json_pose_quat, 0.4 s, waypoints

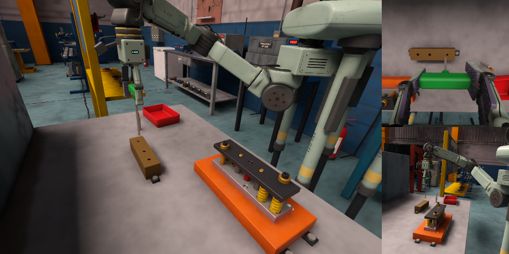R 706 238 199, 0 1 -100, 58 -81 -1, 74. Base. Camera 497 738 364, 8 -89 -45, -99 -10 3
{"arm": {"position": [0.706, 0.238, 0.199], "rotation": [0.005, -0.952, -0.306, -0.003], "gripper": 0.074}, "base": [0.000, 0.000, 0.000]}

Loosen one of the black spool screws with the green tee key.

{"arm": {"position": [0.574, 0.305, 0.242], "rotation": [0.004, -0.978, -0.206, -0.001], "gripper": 0.062}}
